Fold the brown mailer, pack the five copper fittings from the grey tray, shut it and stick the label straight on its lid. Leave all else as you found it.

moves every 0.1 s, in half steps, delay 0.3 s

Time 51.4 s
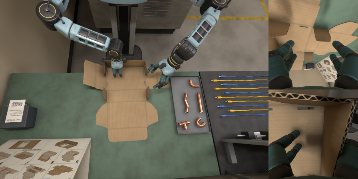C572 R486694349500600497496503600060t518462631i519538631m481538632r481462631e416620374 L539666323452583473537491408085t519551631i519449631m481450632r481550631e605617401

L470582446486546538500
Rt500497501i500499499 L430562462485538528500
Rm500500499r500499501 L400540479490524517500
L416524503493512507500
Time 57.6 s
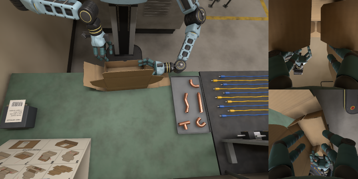C572 R470655351522592468535523591040t519472631i519528631m481528631r481472631e385606392 L521674340401515495505499400070t518543631i519457631m481455631r481544631e599646413

R449520476445434497500 Lt501502500i500498500
R455526475445430502500
R457526474447434503500
R457524474450438502500
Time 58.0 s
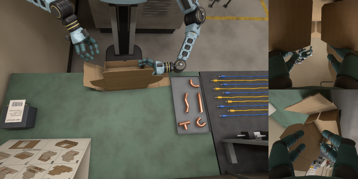C572 R455650346545574449532540586040t519472631i519528631m481528631r481472631e369608419 L521674340401515494506500400071t519544631i519456631m481455631r481544631e599646413

R458524472450438502500
R460524473450436502500
R463524473447434503500
R463524473445432502500
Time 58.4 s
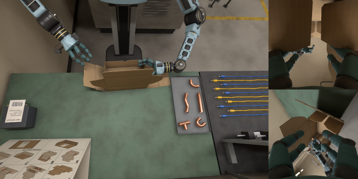C572 R447655342566558452496566575040t519472631i519528631m481528631r481472631e367608429 L521674340401515494506500400073t519544631i519456631m481455631r481544631e599646413

R464522471443430501500
R464522471443430501500e524524426 Lt501502500
R464522471445430502500
R464524471446430504500
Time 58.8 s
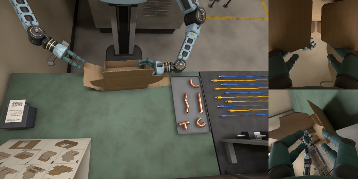C572 R440659338582546466470585543040t519472631i519528631m481528631r481472631e368610424 L521674340401515494506500400073t519544631i519455631m481455631r481544631e599646413

R470522477453440504500 Lt500501500
R482514487470462503500 Li500499501
hold
hold
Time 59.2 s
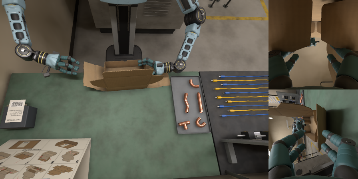C572 R432663334592539490460592496040t519472631i519528631m481528631r481472631e373615410 L521674340401515494506500400073t519545631i519455631m481455631r481544631e599646413

R503500499
Lt501501499
Li500500499
R499516497501500498500
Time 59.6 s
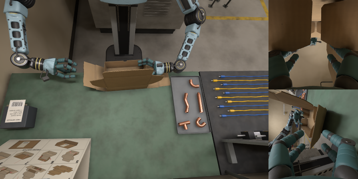C572 R430665332592539501462590477040t519472631i519528631m481528631r481472631e377617404 L521674340401515494506500400074t518545631i519455632m481455631r481544631e599646413

R488558493501498491500 Lt501502500
R496588491502496489500
R537588497501496491500
R580554504500498500500
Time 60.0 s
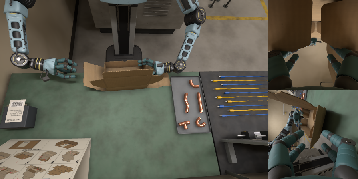C572 R430666332592539501462590477040t519472631i519528631m481528631r481472631e377618403 L521674340401515494506500400073t519544631i519455631m481455631r481544631e599646413

R606500511499502513500
R613460515497506524500
R619444516496508530500e475444510 Li500501500
R619454516496508533500
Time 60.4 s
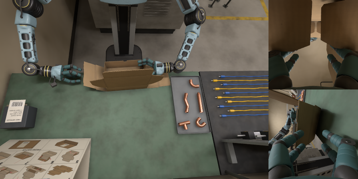C572 R434679331594534503468592477040t519472631i519528631m481528631r481472631e384626398 L521674340401515494506500400073t519545631i519455631m481455631r481544631e599646413

R614478516496508537500 Lt500501500
R599504518495510544500
R574524521493510550500
R550534521492510551500
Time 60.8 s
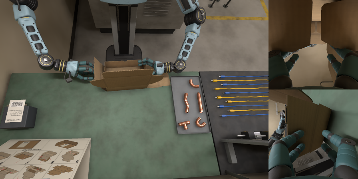C572 R455673334587549499452585477040t519472631i519528631m481528631r481472631e380618399 L521674340401515494506500400073t519545631i519456631m481455631r481544631e599646413

R534532514493512554500
R525530506493512557500
R516532500492512559500e565434444
R511538497493512561500 Li500499500
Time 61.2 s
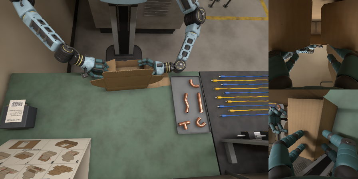C572 R469676337569572493428566478040t519472631i519528631m481528631r481472631e383610394 L521674340401515494506500400073t518545631i519456631m481455631r481544631e599646413

R506546494496512561500r500501501
R501546494500512554500
R500532496500508535500 Lt501501500
Rr500504500
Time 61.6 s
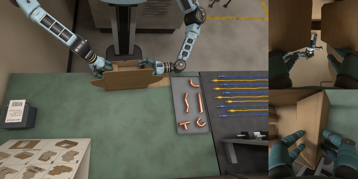C572 R472682337540591486409537482040t519472631i519528631m481528631r481470631e393600384 L521674340401515494506500400073t518545631i519456631m481455631r481544631e599646413

Rr500505500
Li500499501
R498502499r500505499
Rr500506499
